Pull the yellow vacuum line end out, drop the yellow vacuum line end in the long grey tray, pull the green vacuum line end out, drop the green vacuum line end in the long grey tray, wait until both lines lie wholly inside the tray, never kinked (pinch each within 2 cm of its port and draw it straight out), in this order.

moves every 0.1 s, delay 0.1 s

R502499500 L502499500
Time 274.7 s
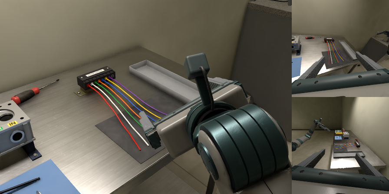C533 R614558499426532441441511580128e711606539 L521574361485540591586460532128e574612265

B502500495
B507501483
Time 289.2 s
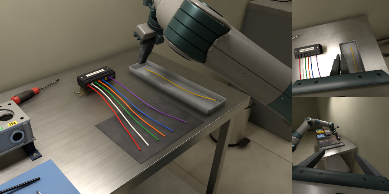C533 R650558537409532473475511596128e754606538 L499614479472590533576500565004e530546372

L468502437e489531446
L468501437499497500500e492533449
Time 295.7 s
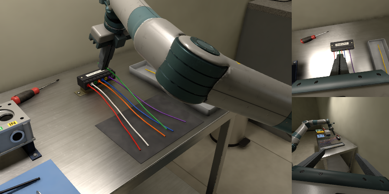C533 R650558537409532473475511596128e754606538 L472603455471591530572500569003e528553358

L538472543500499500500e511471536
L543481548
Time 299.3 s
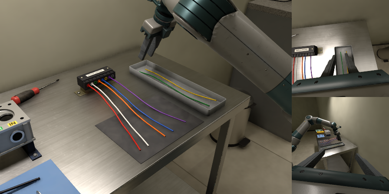C533 R650558537409532473475511596128e754606538 L508607491470591529569500572062e537535385

L529459469e511484472
L524470474e509489479
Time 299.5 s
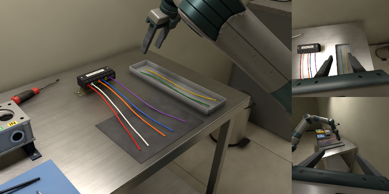C533 R650557537409532473475511596128e754606538 L513599486470591530569500572064e539532379

L515481483e506494489
L508491491e503497497
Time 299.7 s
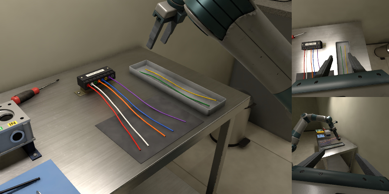C533 R650558537409532473475511596128e754606538 L517593481469590530569500572064e541531375

Le501499502
hold
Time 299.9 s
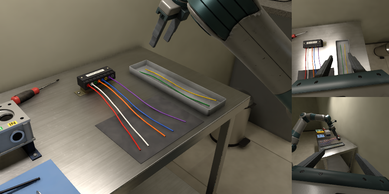C533 R650558537409532473475511596128e754606538 L518592480470591529569500572064e541531375

hold
hold
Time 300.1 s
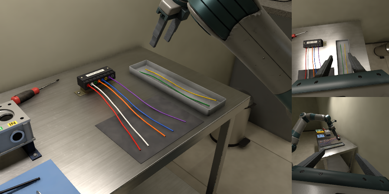C533 R650558537409532473475512596128e754606538 L518592480470591529569500572064e541531375

hold
hold
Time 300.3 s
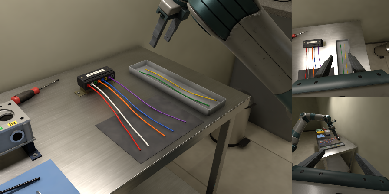C533 R650558537409532473475511596128e754606538 L518592480470591529569500572064e541531375

hold
hold
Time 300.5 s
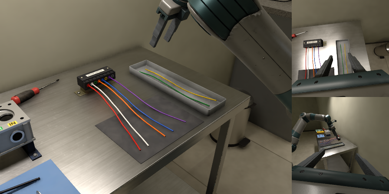C533 R650558537409532473475511596128e754606538 L518592480470591529569500572064e541531375

hold
hold
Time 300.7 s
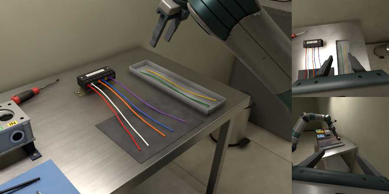C533 R650558537409532473475511596128e754606538 L518592480470591529569500572064e541531375

hold
hold
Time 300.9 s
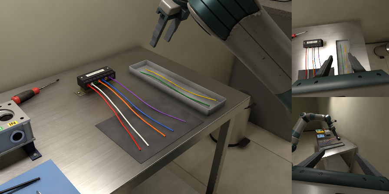C533 R650558537409532473475511596128e754606538 L518592480470591529569500572064e541531375

hold
hold
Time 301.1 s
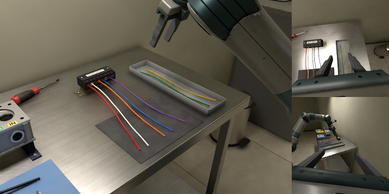C533 R650558537409532473475511596128e754606538 L518592480470591529569500572064e541531375

hold
hold
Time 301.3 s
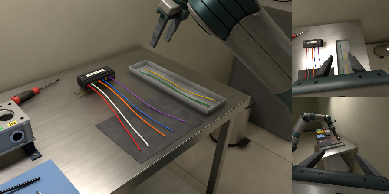C533 R650558537409532473475511596128e754606538 L518592480470591529569500572064e541531375

done
